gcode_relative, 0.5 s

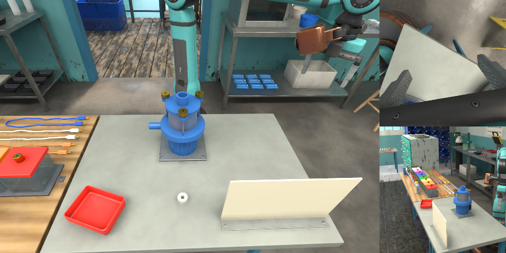R 343 397 271, 0 1 -100, 73 68 0, 110. Camera 927 -60 582, -75 4 -66, 4 100 2

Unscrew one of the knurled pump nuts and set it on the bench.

G91 G1 X32.6 Y-123.6 Z6.3 A0.0 B0.0 C-35.4 S110.0
